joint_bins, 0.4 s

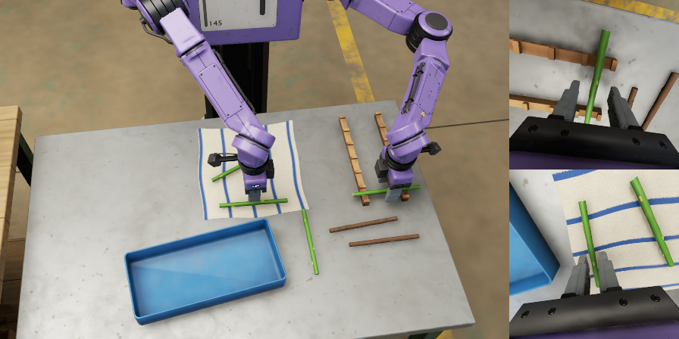R joints 124 -13 27 70 0 -66 -37, 560 -3 50, 0 0 -100, -100 -2 0, 18. L joints 75 53 104 83 -63 -111 -23, 570 329 35, 0 0 -100, 100 4 0, 46. Torso joints 670. Base. Camera 1252 -78 1209, -55 6 -84, 10 99 1

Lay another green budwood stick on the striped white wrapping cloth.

162 146 142 204 99 168 87 50 128 127 127 127 127 130 127 126 128 128 128 128
